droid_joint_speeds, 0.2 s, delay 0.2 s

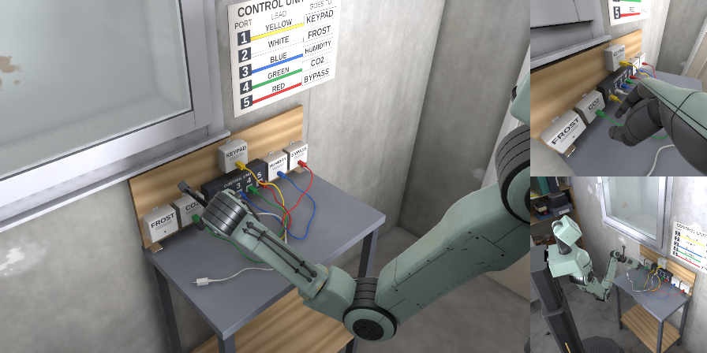R joints -53 22 104 -43 -96 102, 567 397 121, 46 41 -79, 62 -78 -5, 9, tips 19 36 149, 21 77 151, 8 52 89, -13 48 80. Torso joints 537. Base. Camera -260 513 834, 78 -25 -58, -32 -95 -1

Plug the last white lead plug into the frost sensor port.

[0.10, -0.48, 0.54, 0.68, 0.40, -0.75, 0.92, 0.000, 0.000, 0.000, 0.000, 0.000, 0.000, 0.000, 0.000, 0.000, 0.000, 0.000, 0.000, 0.000, 0.000, 0.000, 0.00]
